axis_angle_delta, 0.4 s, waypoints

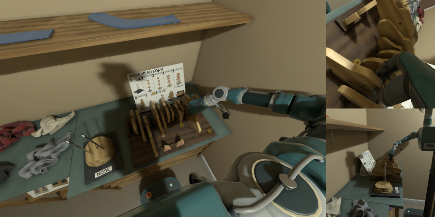R 428 -338 152, 40 -13 -91, 0 99 -14, 15, tips 15 29 125, 24 59 126, 6 58 126, -10 43 56, -22 42 51. Base. Head -20 53. Camera 122 -31 720, 56 -20 -80, -34 -94 0

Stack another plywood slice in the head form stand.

position: -0.1 0.2 0.0; rotation: -0.62 -0.78 0.06 0.2; gripper: 3.0; thumb: 0.0 -0.6 0.0; index: 0.0 1.0 0.0; middle: 0.0 1.0 0.0; ring: 0.0 -0.1 0.4; little: 0.0 -0.2 0.3
base: 0.0 0.0 0.0
head: 0.1 -0.1
